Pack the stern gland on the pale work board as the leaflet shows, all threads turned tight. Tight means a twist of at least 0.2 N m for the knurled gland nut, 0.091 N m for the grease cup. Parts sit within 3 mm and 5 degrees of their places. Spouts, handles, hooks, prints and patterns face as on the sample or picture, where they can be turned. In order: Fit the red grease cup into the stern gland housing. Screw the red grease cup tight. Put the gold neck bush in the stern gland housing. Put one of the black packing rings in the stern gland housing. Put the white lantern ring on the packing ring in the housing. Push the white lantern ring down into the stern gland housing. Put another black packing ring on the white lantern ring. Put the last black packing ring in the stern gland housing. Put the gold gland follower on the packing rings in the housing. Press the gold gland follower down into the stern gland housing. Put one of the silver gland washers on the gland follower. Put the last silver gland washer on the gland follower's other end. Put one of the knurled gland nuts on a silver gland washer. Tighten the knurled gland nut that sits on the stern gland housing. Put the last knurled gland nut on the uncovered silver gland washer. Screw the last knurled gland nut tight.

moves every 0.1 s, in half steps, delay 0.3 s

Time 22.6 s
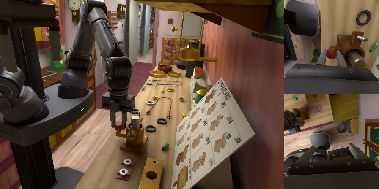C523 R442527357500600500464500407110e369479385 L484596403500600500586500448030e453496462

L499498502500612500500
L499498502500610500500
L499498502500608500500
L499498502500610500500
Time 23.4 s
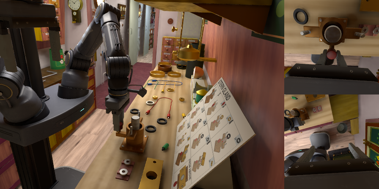C523 R442527357500600500464500407110e369479385 L484596403501600500454500411030e466500470

L499498502500610500500
L499498502500612500500
L499498502500612500500
L499498502500610500500
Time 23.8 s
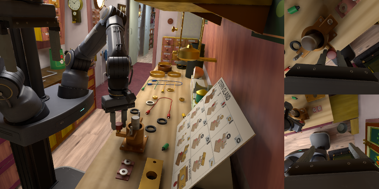C523 R442527357500600500464500407110e369479385 L484596403500600500405500469030e472503473

L499498502500612500500
L499498502500612500500
L499498502500612500500e526528511
L499498502500614500500
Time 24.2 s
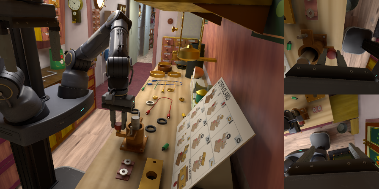C523 R442527357500600500464500407110e369479385 L484596403500600500416500554030e477507476

L499498502500610500500
L499498502500612500500
L499498502500612500500
L499498502500612500500
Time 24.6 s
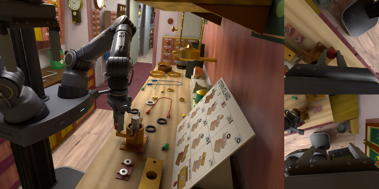C523 R442527357500600500464500407110e369479385 L484596403500600500480500598030e481512478

L499498502500606500510e521528506
L499498502500584500505
L499498502500552500500
L499498502500510500500
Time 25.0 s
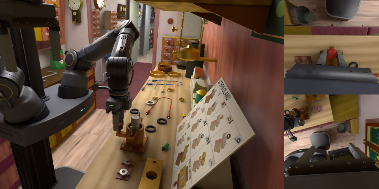C523 R442527357500600500464500407110e369479385 L484596403500600500547500588030e485517479

L499500502500474500500
L499500502500432500500
L499498502500400500500
L499498502500386500500
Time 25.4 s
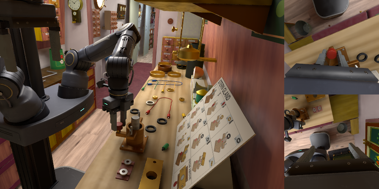C523 R442527358500600500464500407110e369478385 L484596403500600500559500581035e486518479

L499498502500382500500e483480492
L499498502500384500500
L499498502500382500500
L499498502500382500500
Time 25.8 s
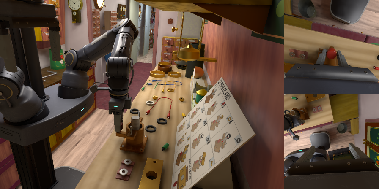C523 R442527357500600500464500407110e369479385 L484596403500600500487500599035e482513478

L499498502500382500500
L499498502500382500500
L499498502500382500500e480482487
L499498502500384500500
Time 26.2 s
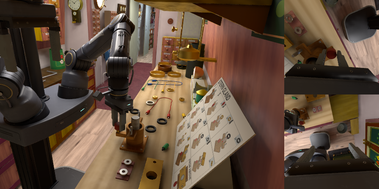C523 R442527357500600500464500407110e369479385 L484596404500600500418500557035e477508476

L499500502500384500500
L499498502500384500500
L499498502500384500500
L501498502500382500500
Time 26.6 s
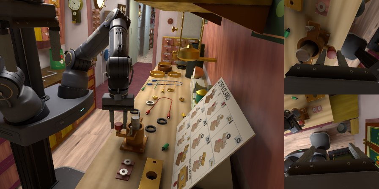C523 R442527357500600500464500407110e369478385 L484596403500600500402500478035e472504474

L499500502500380500500
L499498502500382500500e475488485
L499498502500386500500
L501498502500384500500
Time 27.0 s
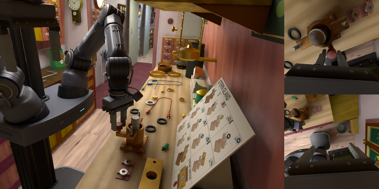C523 R442527357500600500464500407110e369478385 L484596403500600500452500413035e466500470

L499498502500382500500
L499498502500382500500
L499498502500382500500
L499498502499382498500
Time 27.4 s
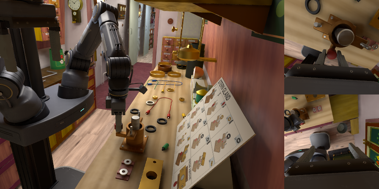C523 R442527357500600500464500407110e369479385 L484596403500600500531500405035e460498467

L499498502499384498500e472494481
L499498502500386500500
L499500502500388500491
L499500502500414500500
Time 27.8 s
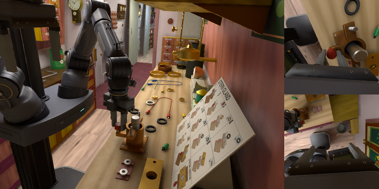C523 R442527357500600500464500407110e369479385 L484596403500600500591500459035e453496462

L499498502500444500500
L499498502500474500500
L499498502
hold
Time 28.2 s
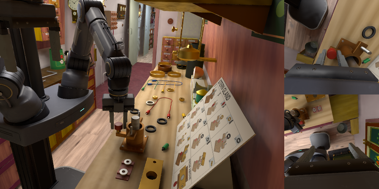C523 R442527357500600500464500407110e369478385 L484596403500600500598500520030e448495459

hold
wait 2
L499498502500544500500
L499498502500588500500
L499498502500610500500
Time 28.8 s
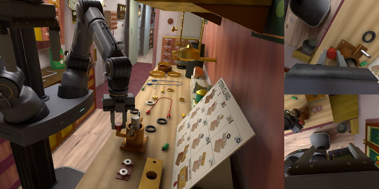C523 R442527357500600500464500407110e369478385 L484596403500600500597500524030e448495459

L499498502500610500500
L499498502500610500500
L499498502500612500500e538508522
L499498502500610500500
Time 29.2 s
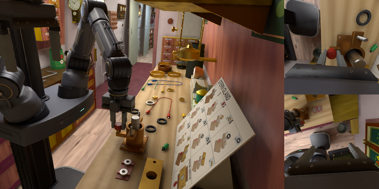C523 R442527357500600500464500407110e369479385 L484596403500600500590500457030e453496462

L499498502500612500500
L499498502500614500500
L499498502500612500500
L499498502500608500500
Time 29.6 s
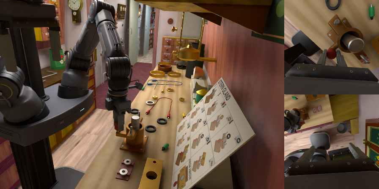C523 R442527357500600500464500407110e369478385 L484596403500600500522500402030e460497466

L499498502500612500500
L499498502500610500500
L499498502501612502500e535522519
L499498502501610502500
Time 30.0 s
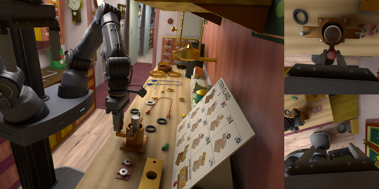C523 R442527357500600500464500407110e369478385 L484596403501600500446500416030e466500470

L499498502500610500500
L499498502500610500500
L499498504500610500500
L499498504500612500500
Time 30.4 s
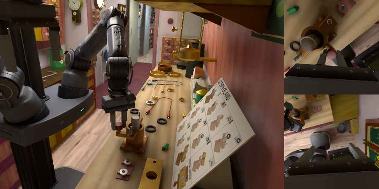C523 R442527357500600500464500407110e369479385 L484596403500600500405500470030e472504473

L499498504500612500500
L499498502500610500500e529528512
L499498502500612500500
L499498502500612500500
